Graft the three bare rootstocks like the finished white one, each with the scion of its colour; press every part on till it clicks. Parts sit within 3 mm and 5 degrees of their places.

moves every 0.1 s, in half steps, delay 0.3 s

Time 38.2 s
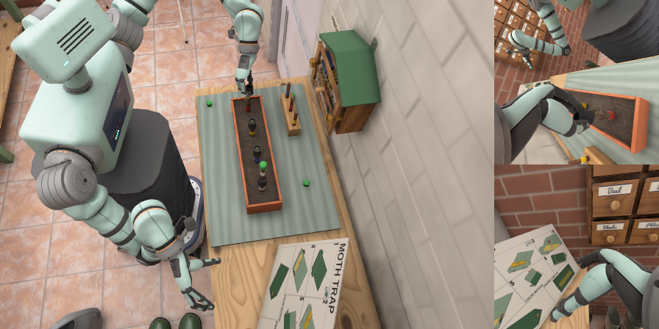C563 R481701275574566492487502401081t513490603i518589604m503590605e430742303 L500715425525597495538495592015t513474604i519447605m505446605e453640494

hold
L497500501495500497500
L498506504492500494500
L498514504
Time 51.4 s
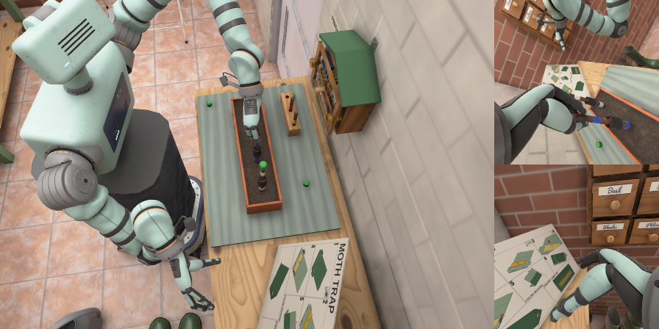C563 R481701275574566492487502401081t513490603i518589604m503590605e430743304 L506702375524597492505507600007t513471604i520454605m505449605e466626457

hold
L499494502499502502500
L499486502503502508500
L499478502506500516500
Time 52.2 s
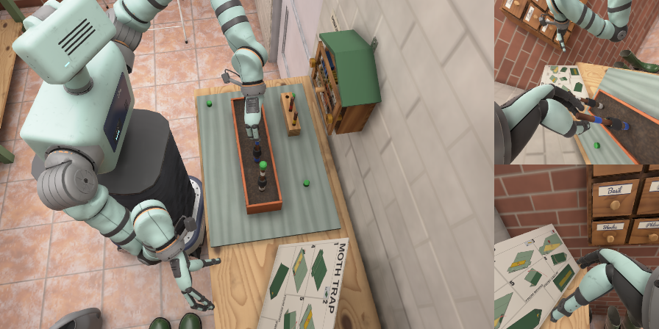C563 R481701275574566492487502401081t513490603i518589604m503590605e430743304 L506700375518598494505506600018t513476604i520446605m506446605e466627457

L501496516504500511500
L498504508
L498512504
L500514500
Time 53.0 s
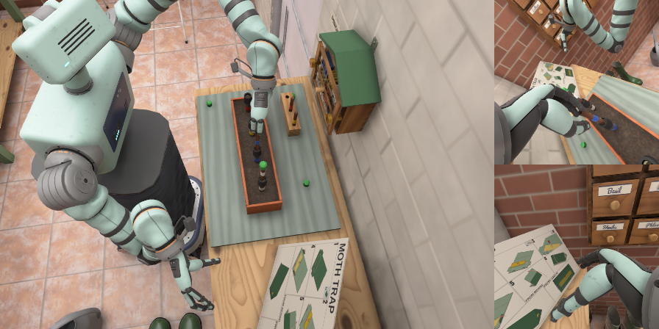C563 R481701275574566492487502401081t513490603i518589604m503590605e430743304 L507697378500600500504500600016t513476604i520446605m505448604e468629456

Lm500489506
Lm501487507
Lm501486508
L498514504m501484509
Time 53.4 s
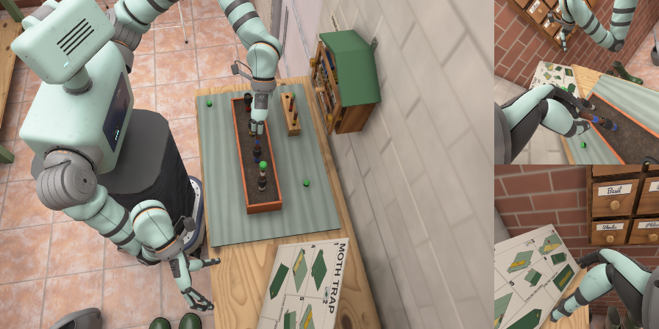C563 R481701275574566492487502401081t513490603i518589604m503590605e430743303 L507699378501600499504501600015t513476604i520446605m505452600e469630455

L499518502m501483509
Lm501483508
L500520504m501482508
Li499500500m501481508
Lm501480509
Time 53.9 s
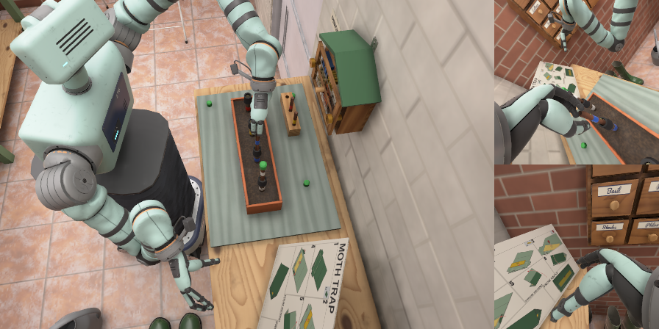C563 R481701275574566492487502401081t513490603i518589604m503590605e430743303 L507698378501600499504501600016t513476604i520445605m505450602e469630455

L498516504m501479509
L498502504
L500488504m500479507
L506478496502498496500i500501500m500480505
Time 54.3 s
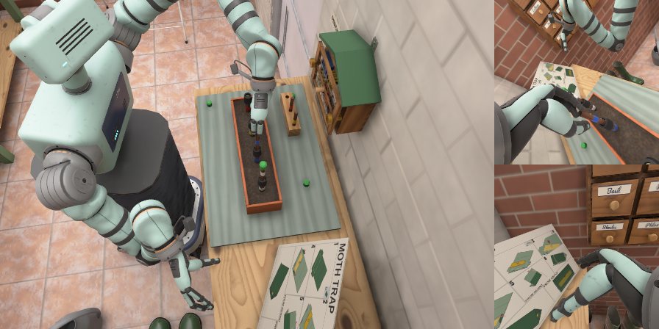C563 R481701275574566492487502401081t513490603i518589604m503590605e430743303 L507698378501600499504501600016t513476604i520445605m505449602e469630456

L515476483502498492500t500502500i500499500m500485501
L531494468501496485500t500503500i500498500m500507496
L548524461499494479500t500502500m500514495
L560550467498492477500t500504500i500496500m500511496
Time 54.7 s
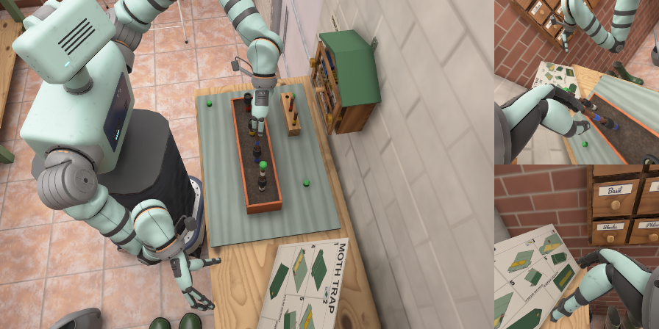C563 R481701275574566492487502401081t513490603i518589604m503590605e431743303 L508695378501600499504500600026t513476604i519445605m506431611e468628455

L565570476498492477500
L562582486497494479500t500505500i500495500m500498499
L558586495497494479500t500503500i500497500m500499499
L554586493498494481500t500504500i500496500m500497500
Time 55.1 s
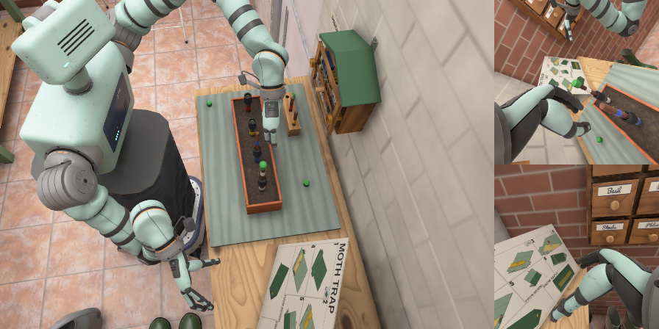C563 R481701275574566492487502401081t513490603i518589604m503590605e431743304 L519700370515599500500500600025t513479604i520443605m506439606e471631447

L553586488499496484500
L551588482500496487500
L551588478499496488500
L543588476498498490500
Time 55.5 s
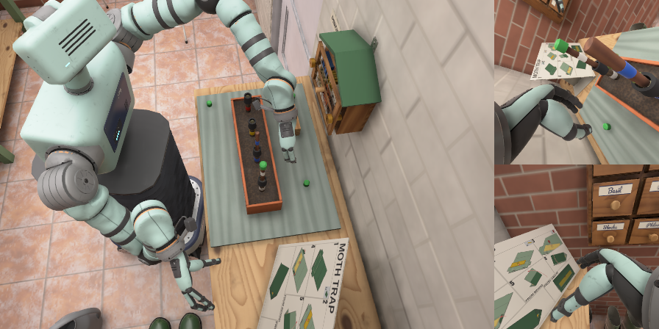C563 R481701275574566492487502401081t513490603i518589604m503590605e431743304 L533719368528596500495502600032t513483604i520438605m506438605e478644440

L533586478499498493500
L520566487
L506546496
L499522502499500497500
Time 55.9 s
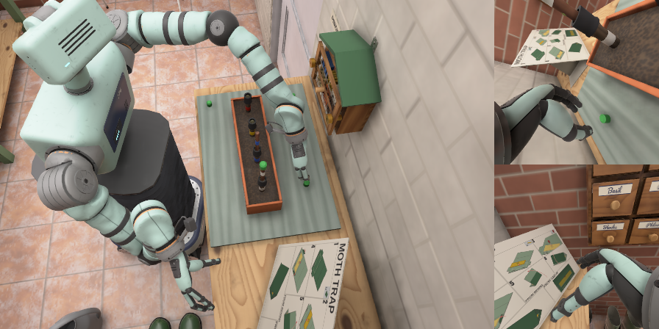C563 R481701275574566492487502401081t513490603i518589604m503590605e431743304 L544738362535594500493503600036t513485604i520436605m506437606e483664432

L496504503
hold
hold
L497506501t500499500i500501500m500501500
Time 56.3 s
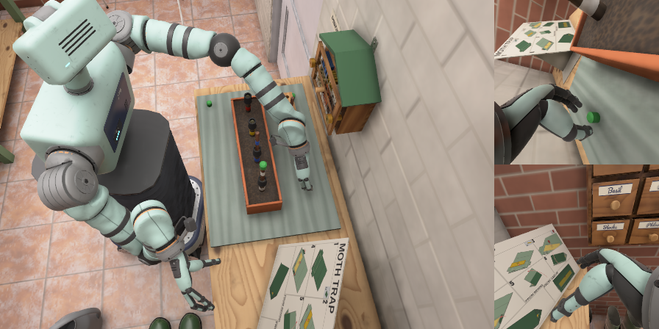C563 R481701275574566492487502401081t513490603i518589604m503590605e431743304 L547749360537593500493503600036t513485604i520436605m506437606e483675428

L497514501t500497500i500503500m500503500
L496516503t500496500i500502500m500502500
L496514503t500492499i500503500m500504499
L496512503t500499500i500501500m500501500
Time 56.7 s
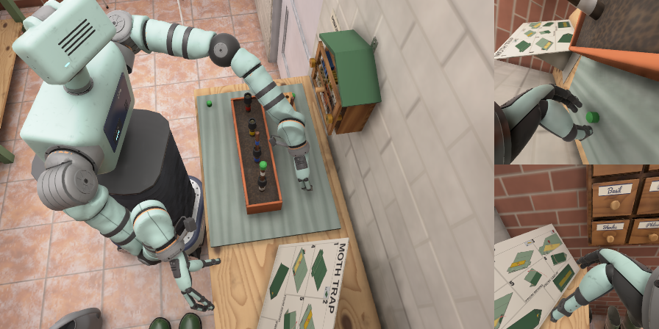C563 R481701275574566492487502401081t513490603i518589604m503590605e431743304 L547750360537593500493503600036t513485604i520436605m506437606e483676428

L496508503t500497499i500503499m500503499
Lt500501500i500502500m500501500
L497498501t500498500m500502500
Lt500500501
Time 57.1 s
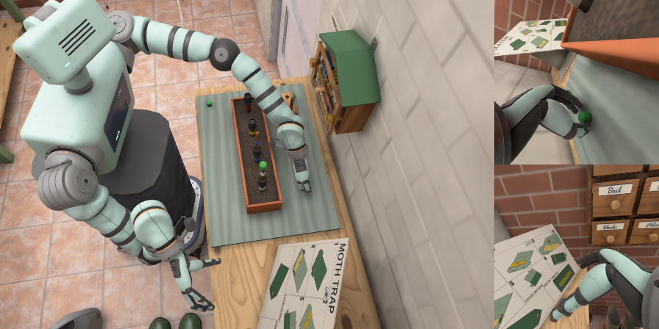C563 R481701275574566492487502401081t513490603i518589604m503590605e431743304 L547754360537593500493503600027t513479604i520439605m506440605e482680427

L496498503t500497500i500504500m500504500
Lt500497500i500505500m500505500
Lt500496500m500505500
Lt500497500i500505500m500505500
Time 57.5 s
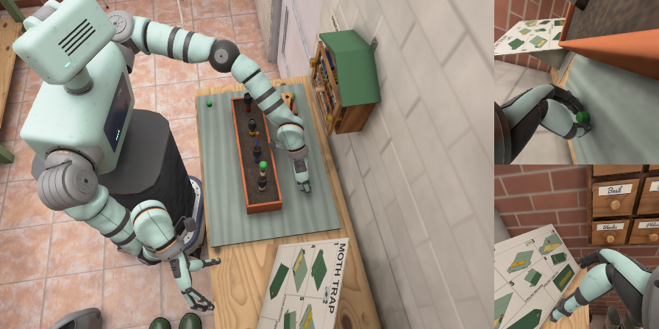C563 R481701275574566492487502401081t513490603i518589604m503590605e431743304 L547755360537593500493503600025t513479604i520441605m506442605e482681427

Lt500497500i500505500m500505500
Lt500501500i500505500m499500500
Li500505500m500499500
Lt500496499i500501499m500502499
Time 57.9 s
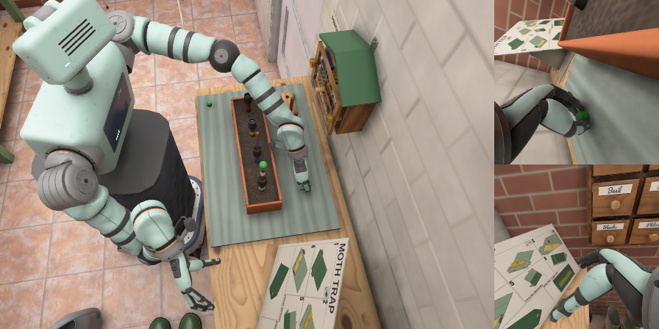C563 R481701275574566492487502401081t513490603i518589604m503590605e431743304 L547755360537593500493503600016t513476604i520446605m506447605e482681427

Lt501491498i500502499m500505499
Lt501487497i499503498m500507498
Lt501490498m500505499
L496494503i499504499m500505498
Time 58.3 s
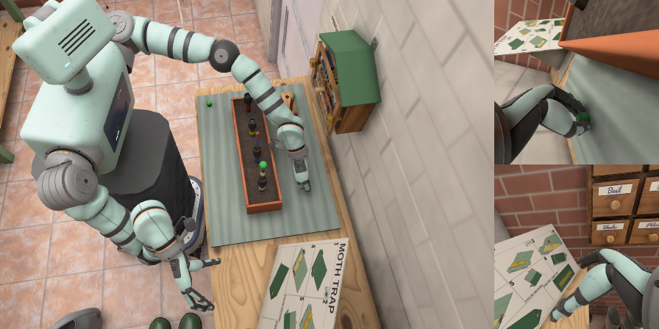C563 R481701275574566492487502401081t513490603i518589604m503590605e430743304 L547755360537593500493503600016t513477604i520450606m505447605e482681427

L496480503
L495460502500504500500m499506497
L483438507499512502500
L470422512501518503500t500490497i500505498
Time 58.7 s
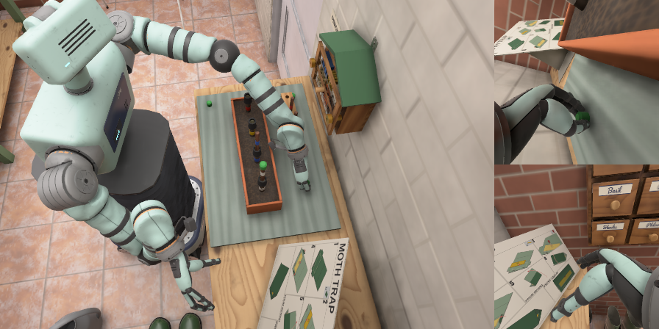C563 R481701275574566492487502401081t513490603i518589604m503590605e430743304 L547755360537593500493503600013t513474604i520449605m506449606e482680427

L456414517501520503500
L447412518500522504500
L445412518500524504500i499504499
L447414518500524504500
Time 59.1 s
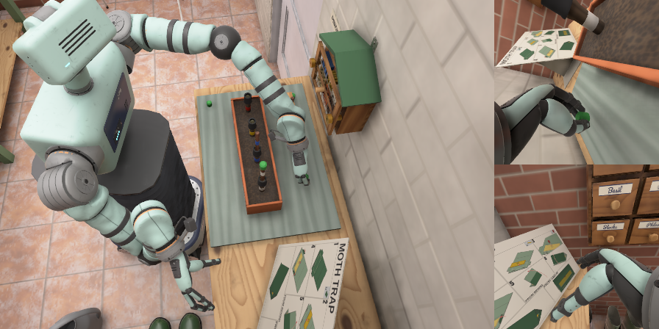C563 R481701275574566492487502401081t513490603i518589604m503590605e430743304 L544743361537593497501503600012t513474604i520450605m505449605e483670432

L449412518502522505500
L452410517502522505500
L453408515500522504500
L455408516500522504500
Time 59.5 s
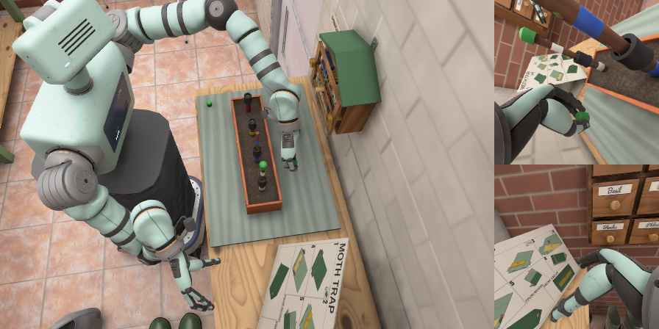C563 R481701275574566492487502401081t513490603i518589604m503590605e430743304 L533725365534594491517503598012t513474604i520450605m505449605e481654443

L450412520503522504500
L444420524503522504500
L437442525500520504500
L436468527500518504500
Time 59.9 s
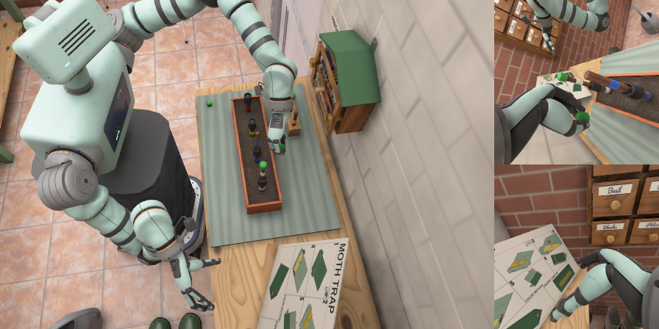C563 R481701275574566492487502401081t513490603i518589604m503590605e430743304 L523706368530595487533503594012t513474604i520450605m505449605e477642450

L452492521501512503500
L472504511501506503500
L487504505
hold
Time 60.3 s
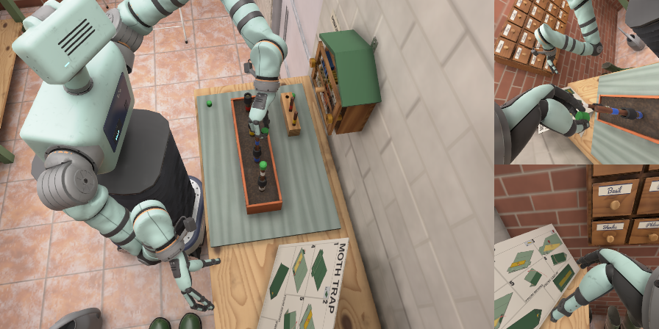C563 R481701275574566492487502401081t513490603i518589604m503590605e430743304 L510693373526595484547502588012t513474604i520450605m505449605e472635458

L497498501500502500500
hold
hold
L499508502501500503500
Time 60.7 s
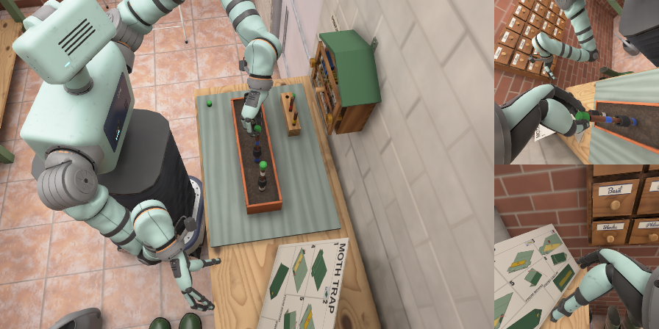C563 R481701275574566492487502401081t513490603i518589604m503590605e430743304 L506694375524596483549503587012t513474604i520450605m505449605e471635460

L500520500504500506500
L500522500
L497516501
L496506503
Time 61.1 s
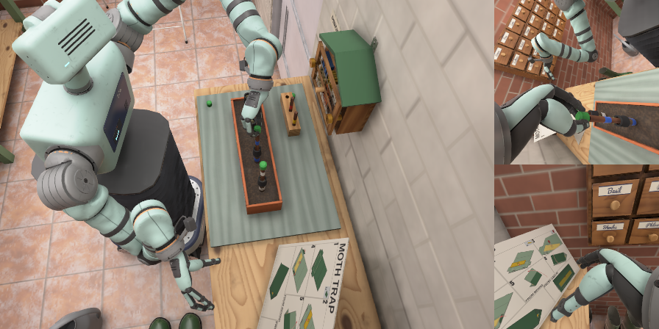C563 R481701275574566492487502401081t513490603i518589604m503590605e430743304 L506695375523596484550503587012t513474604i520450605m505449605e471635460

L496500503
hold
hold
hold
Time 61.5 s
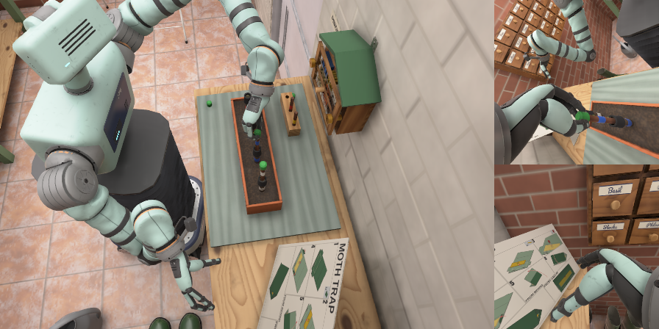C563 R481701275574566492487502401081t513490603i518589604m503590605e430743304 L506699375521596485550503587012t513474604i520450605m505449605e473637459

Lt500494498i499503499m500503499
Lt500499500i500501500m500501500
Lt500501500i500499500m500499500
Lt500501500i500498500m500498500
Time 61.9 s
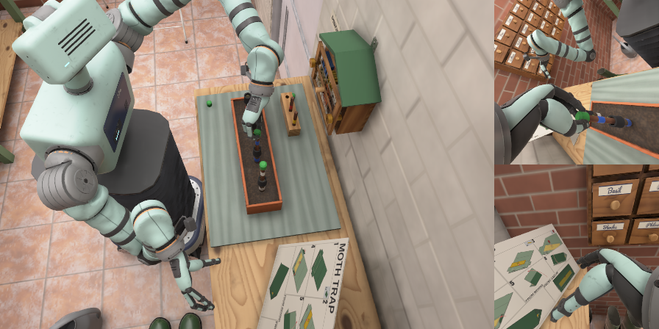C563 R481701275574566492487502401081t513490603i518589604m503590605e430743304 L506699375522596485550503587012t513474604i520450605m505449605e473637459

Lt500502500i500497500m500497500
Lt500502500i500497500m500497500
Lt500505500i500493500m500494500
Lt500504500
hold
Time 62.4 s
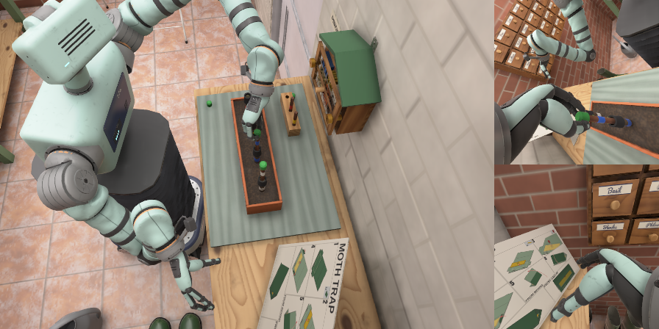C563 R481701275574566492487502401081t513490603i518589604m503590605e430743304 L506700375522596485550503587016t513476604i520448605m505447605e473637459

Lt500501500
L497494501503500504500
L500486500508500511500
L502478501512500517500
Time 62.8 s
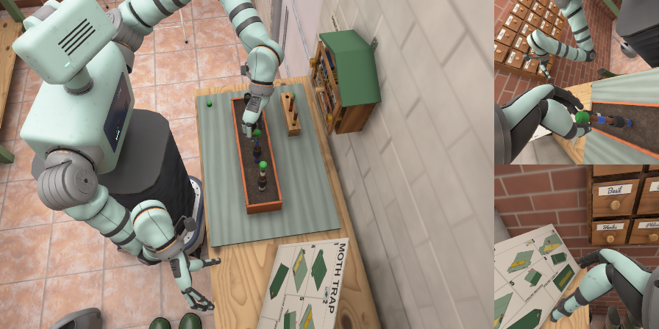C563 R481701275574566492487502401081t513490603i518589604m503590605e430743304 L506700375522596485550503587026t513480604i520442605m505442605e473637459

L502474501513500520500
L505476507515500520500
L513482520514500518500
L513492524509498513500
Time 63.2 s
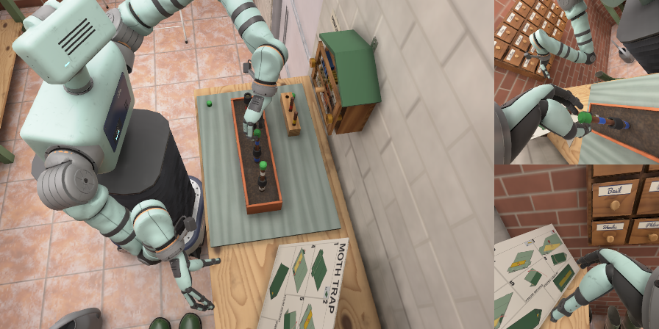C563 R481701275574566492487502401081t513490603i518589604m503590605e430743304 L506697375514598490550502587027t513481604i520441605m505441605e473637456

L507502517
L503508508502500501500
L499514502
L498518499
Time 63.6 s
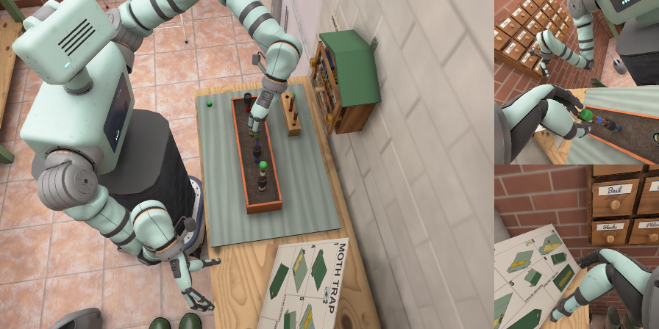C563 R481701275574566492487502401081t513490603i518589604m503590605e430743304 L509694378501600499549500587027t513481604i520441605m505441605e474637450

L500522500500500500500m501499500
L502524501i500498501m501498501
Li500497501m501496501
Li500495502m501496502
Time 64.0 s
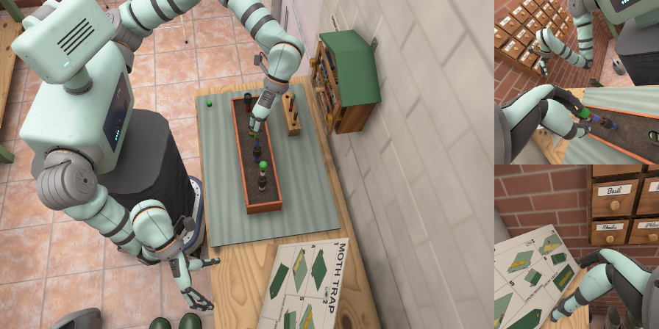C563 R481701275574566492487502401081t513490603i518589604m503590605e430743304 L509696378500600500549500587025t513481604i520443605m505443604e475638450

Lm500495502
Li501494502
L503516504i501494502m500495503
L502500505i501493503
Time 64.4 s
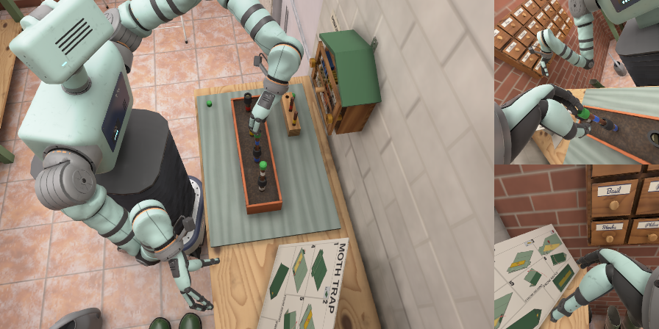C563 R481701275574566492487502401081t513490603i518589604m503590605e430743303 L509696378499600498549502587025t513481604i520444604m506443604e475639450

L502486510504498497500i501493502m500494503
L502480519500494496500i500494501
L504482538496488494500i500500499m500499500
L509500564491480491500i500503499m500503499
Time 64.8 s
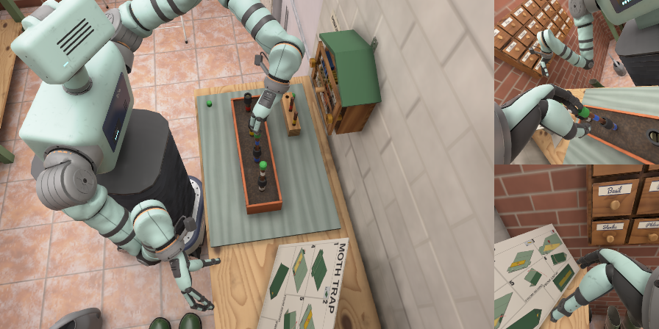C563 R481701275574566492487502401081t513490603i518589604m503590605e430743303 L509695379499600499549501587029t513481604i520439606m506439606e475639450

L519522580488474488500i500504499m500504498
L529544578488470488500
L536560568487470489500
L542570556488470488500
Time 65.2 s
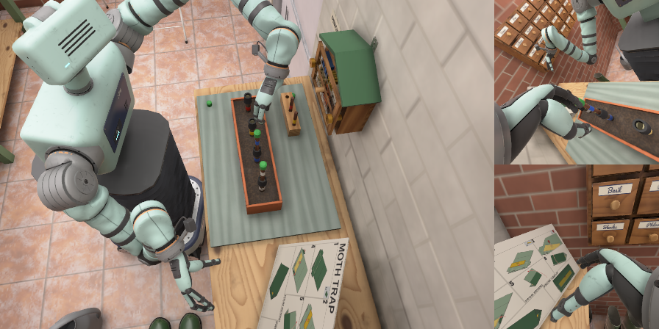C563 R481701275574566492487502401081t513490603i518589604m503590605e431743304 L512695389505600495538503592030t513481604i520438606m506438606e472637460

L549572546488468488500
L554570540486468487500
L559560538486470487500
L562546537490474488500
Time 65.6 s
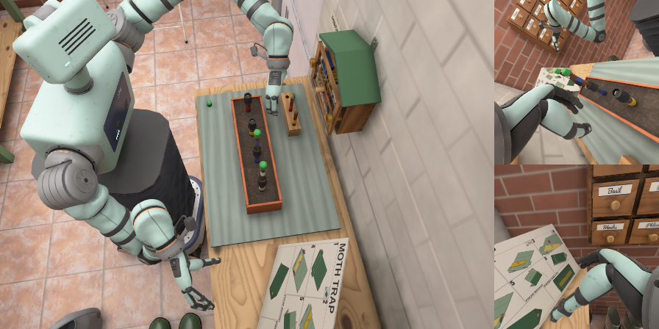C563 R481701275574566492487502401081t513490603i518589604m503590605e431743304 L521709403516598488516510598028t513481604i520440605m506440605e469643476

L552534530492480489500
L530524517495488493500
L512514508497494496500
hold
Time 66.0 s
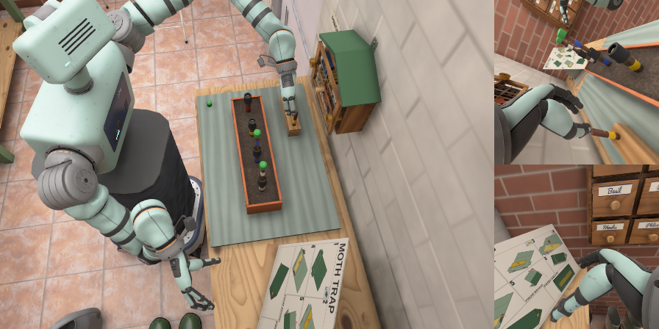C563 R481701275574566492487502401081t513490603i518589604m503590605e431743304 L535722411527595484496518598028t513481604i520440605m506440605e471655482

hold
hold
hold
hold
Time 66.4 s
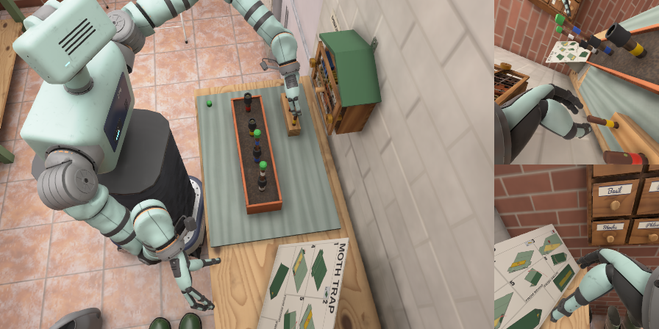C563 R481701275574566492487502401081t513490603i518589604m503590605e431743304 L538725413530594483492520598028t513481604i520440605m506440605e471659483

hold
L497496496
hold
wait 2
L497508501i500501500
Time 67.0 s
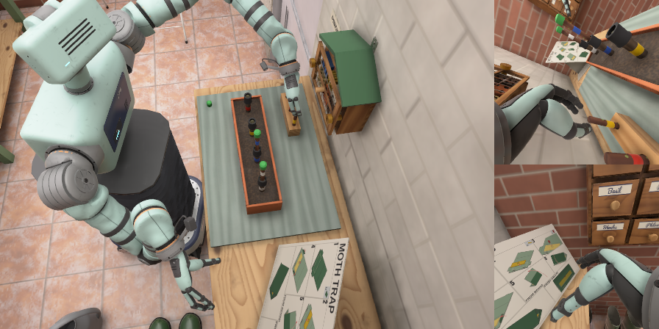C563 R481701275574566492487502401081t513490603i518589604m503590605e430743304 L538725412530594483493520598028t513481604i520440605m506440605e472659482

L497518501t500498500i500503500m500502500
L498520499t500497500i500502500m500501500
L498516499t500492498i499503499m500504499
L498516499t500497500i500503500m500503500
L497514501t500496500m500502500
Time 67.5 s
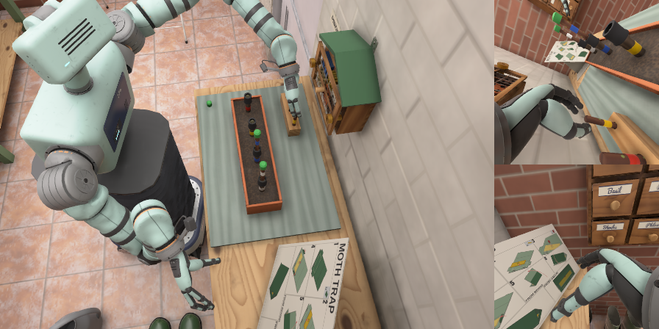C563 R481701275574566492487502401081t513490603i518589604m503590605e430743304 L538727412530594483493520598027t513481604i520441605m505441605e472660482

L497506501t500501501i500500501
Lt500498500i500501500m500501500
Lt500501500
Lt500496500i500506500m500504500
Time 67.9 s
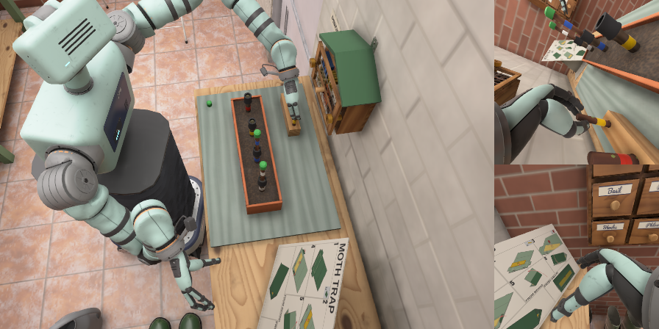C563 R481701275574566492487502401081t513490603i518589604m503590605e430743304 L538731412530594483493520598019t513476604i520444605m505444605e473663482

Lm500504500
Lt500496500i500505500m500504500
Lt500496500i500506500m500504500
Lt500496500i500506500m500504500
Lt500498500i500506500m500505500
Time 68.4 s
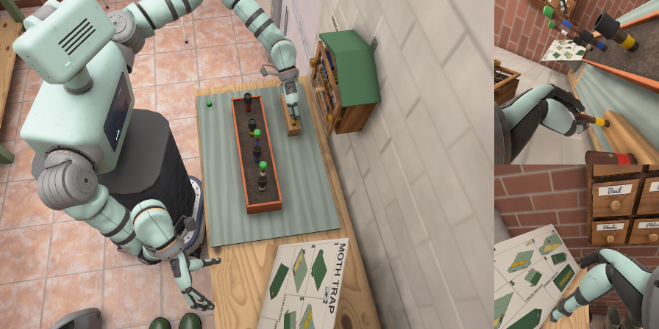C563 R481701275574566492487502401081t513490603i518589604m503590605e430743304 L538732412530594483493520598013t513473604i520448606m505447605e473663482

Li500502499m500500499
Lt501493497i499503498m500502498
Lt501486495i498505497m499504497
Lt502484494i498506497m499507497
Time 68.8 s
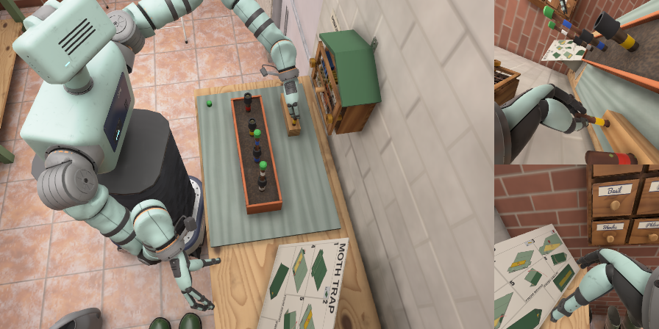C563 R481701275574566492487502401081t513490603i518589604m503590605e430743304 L538731412530594483493520598007t513471605i520453606m506450606e473663482

L498488499t501491497i499505498m500505498
L498472499
L497454501i499504499m500505498
L496436500
